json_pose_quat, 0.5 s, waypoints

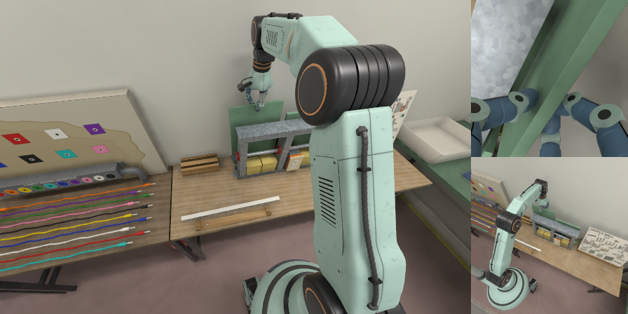R 610 -13 374, 8 -1 -100, 100 -2 8, 5, tips 0 -19 146, 6 3 145, -4 4 145. Base. Head -12 50. Camera 45 194 759, 63 -13 -77, -21 -98 0
{"arm": {"position": [0.610, -0.013, 0.374], "rotation": [0.033, 0.714, 0.698, 0.026], "gripper": 0.005, "thumb": [0.000, -0.019, 0.146], "index": [0.006, 0.003, 0.145], "middle": [-0.004, 0.004, 0.145]}, "base": [0.000, 0.000, 0.000], "head": [-0.208, 0.874]}

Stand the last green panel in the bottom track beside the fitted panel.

{"arm": {"position": [0.610, -0.023, 0.376], "rotation": [0.033, 0.714, 0.698, 0.025], "gripper": 0.035, "thumb": [0.000, 0.011, 0.127], "index": [-0.027, -0.016, 0.112], "middle": [0.029, -0.017, 0.111]}}
